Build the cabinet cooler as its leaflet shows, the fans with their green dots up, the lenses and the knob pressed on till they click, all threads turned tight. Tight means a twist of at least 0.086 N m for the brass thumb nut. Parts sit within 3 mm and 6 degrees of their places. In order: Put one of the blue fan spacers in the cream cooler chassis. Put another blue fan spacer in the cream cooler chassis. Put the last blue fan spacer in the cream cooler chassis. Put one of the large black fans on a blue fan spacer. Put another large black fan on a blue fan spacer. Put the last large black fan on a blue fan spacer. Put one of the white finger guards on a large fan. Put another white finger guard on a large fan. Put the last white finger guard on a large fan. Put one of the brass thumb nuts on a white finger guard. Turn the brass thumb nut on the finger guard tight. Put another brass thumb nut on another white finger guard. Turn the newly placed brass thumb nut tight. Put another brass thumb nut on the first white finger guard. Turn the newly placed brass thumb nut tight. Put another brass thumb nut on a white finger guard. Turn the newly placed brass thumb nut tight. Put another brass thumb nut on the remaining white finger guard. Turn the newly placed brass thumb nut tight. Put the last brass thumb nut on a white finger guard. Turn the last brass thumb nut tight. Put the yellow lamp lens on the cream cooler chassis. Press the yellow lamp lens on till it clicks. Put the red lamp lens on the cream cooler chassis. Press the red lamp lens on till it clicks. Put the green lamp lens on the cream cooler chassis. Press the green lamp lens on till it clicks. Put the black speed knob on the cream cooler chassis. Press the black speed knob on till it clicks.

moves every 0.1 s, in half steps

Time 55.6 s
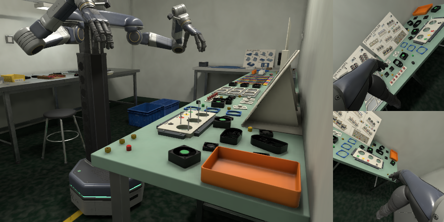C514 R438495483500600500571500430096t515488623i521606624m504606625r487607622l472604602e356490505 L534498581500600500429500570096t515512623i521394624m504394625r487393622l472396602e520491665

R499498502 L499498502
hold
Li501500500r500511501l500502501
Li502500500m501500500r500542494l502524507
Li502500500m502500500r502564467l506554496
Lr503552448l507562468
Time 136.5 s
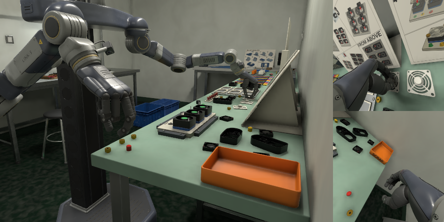C514 R472540373500600500588500453023t515528624i524566626m506566625r490540566l478539559e386530404 L612559562500600500400500496009t515464624i524442625m506437625r490459560l479460554e517518599

L495440494t502490497m500505498r500499497l500499498e507470507
L482440483e505476506
L467450463500502500500e504482505
L448464441r499499498l500499498
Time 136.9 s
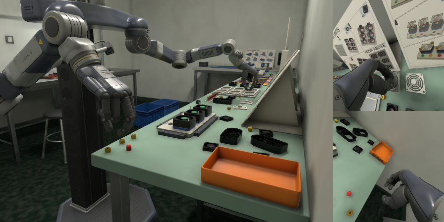C514 R472540373500600500588500453023t515528624i524566626m506566625r490540566l478539559e386530403 L607546556500600500400500497009t515464624i524442625m507438625r491459557l479459552e518513600

L434478426
L429486423e503506492
L429492420e508504488
L429494420e513506480
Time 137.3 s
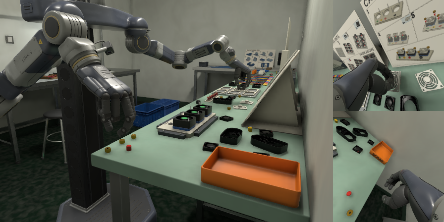C514 R472540373500600500588500453023t515528624i524566626m506566625r490540566l478539559e386530404 L592543538501600500400501497009t515464624i524442625m507438625r490458556l478458551e519514599

L429496420e519506472
L429494420e523500470
L429494420500502500500e526498462
L430494421e529498454
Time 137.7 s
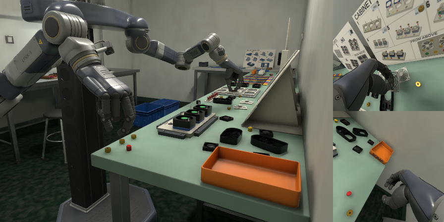C514 R472540373500600500588500453023t515528624i524566626m506566625r490540566l478539559e386530403 L576542520501600500400501498009t515464624i524442625m507438625r490458556l478458551e523514592

L430494421e532498446
L430494421e533496438
L430494421e531496429
L429494420e530496421
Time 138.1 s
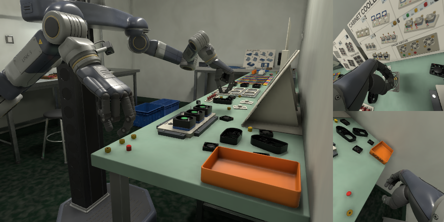C514 R472540373500600500588500453023t515528624i524566626m506566625r490540566l478539559e386530403 L561541502501600500400501498009t515464624i524442625m507438625r490458556l478458551e530514579

L429494420e527490417
L429494420499502502500e528464420
L430494421e528438420
L432494422e522426414
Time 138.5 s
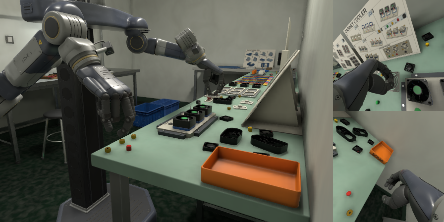C514 R472540373500600500588500453023t515528624i524566626m506566625r490540566l478539559e386530404 L545540484501600500400501499009t515464624i524442625m507438625r490458556l478458551e536506561

L435502429e511434413
L444512440e501446423
L464518461e497462447
L484514484e499478480
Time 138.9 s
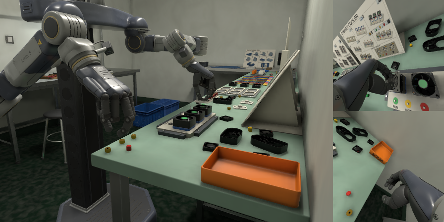C514 R472540372500600500588500453023t515528624i524566626m506566625r490540566l478539559e386530404 L535543472500600500400500498009t515464624i524442625m507438625r490458556l478458551e538494545

L496508499e501484498
L499504502e500486500
Le502488501
L499500502
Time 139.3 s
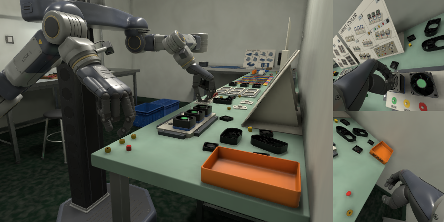C514 R472540373500600500588500453023t515528624i524566626m506566625r490540566l478539559e386530404 L535544472500600500400500499009t515464624i524442625m507438625r490458556l478458551e538491544

hold
hold
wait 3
L499498504
L501500506
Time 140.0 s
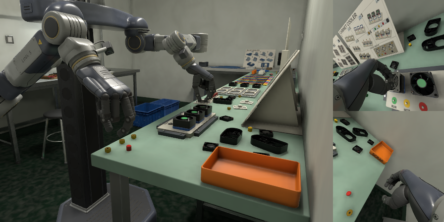C514 R472540373500600500588500453023t515528624i524566626m506566625r490540566l478539559e386530404 L535544473500600500400500499009t515464624i524442625m507438625r490458556l478458551e538491545

hold
hold
hold
L498502503500498500500
L499506504
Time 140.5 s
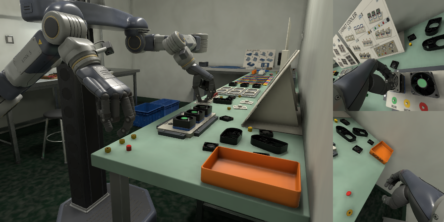C514 R472540373500600500588500453023t515528624i524566626m506566625r490540566l478539559e386530404 L535545473500600500400500498009t515464624i524442625m507438625r490458556l478458551e538491545

L501508503500498500500
L501508503
Lm499506498r500499500
hold
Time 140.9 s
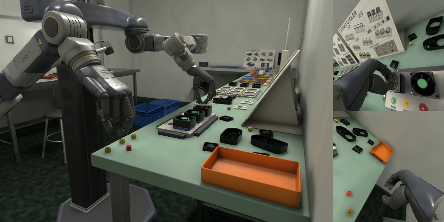C514 R472540373500600500588500453023t515528624i524566626m506566625r490540566l478539559e386530404 L535546473500600500400500497009t515465624i524442625m506438625r490458556l478458551e538492545

hold
L499496502
L499490502
L499490502
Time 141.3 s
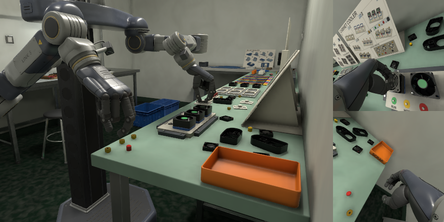C514 R472540373500600500588500453023t515528624i524566626m506566625r490540566l478539559e386530404 L535545473500600500400500497009t516465624i524442625m506438625r490457556l478458551e538491545

L498492503
L498494503
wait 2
L501498503
hold
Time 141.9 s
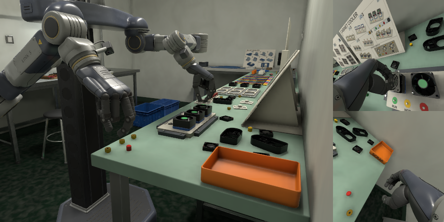C514 R472540373500600500588500453023t515528624i524566626m506566625r490540566l478539559e386530404 L535544473500600500400500497009t516465624i524442625m506438625r490457556l478458551e538491545

hold
L499504502498504499500
L498508499498506499500
L499510502500504500500
L501508503
